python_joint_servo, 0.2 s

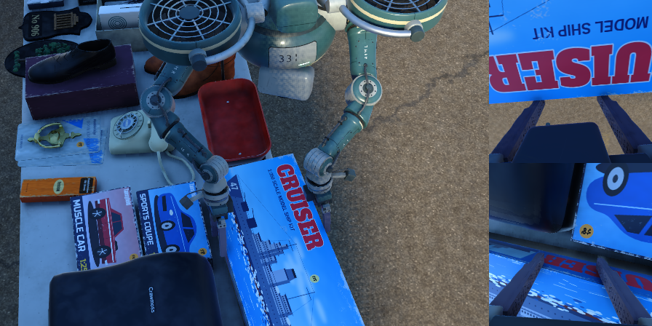R joints 53 47 -81 85 49 -57 -48, 413 -252 123, 33 -4 -94, -94 -12 -32, 80. L joints 63 -2 -86 48 62 -80 -32, 386 35 131, 2 10 -99, -100 -9 -3, 80. Torso joints 650. Camera 1440 -346 1737, -62 10 -78, 18 98 -2
right.servo_j([0.930, 0.824, -1.421, 1.488, 0.859, -1.001, -0.839])
right.gripper.move(0.080)
left.servo_j([1.098, -0.037, -1.502, 0.836, 1.078, -1.389, -0.557])
left.gripper.move(0.080)
torso.move(0.650)

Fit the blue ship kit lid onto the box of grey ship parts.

right.servo_j([0.929, 0.807, -1.422, 1.492, 0.853, -0.999, -0.828])
left.servo_j([1.096, -0.053, -1.497, 0.826, 1.081, -1.370, -0.555])
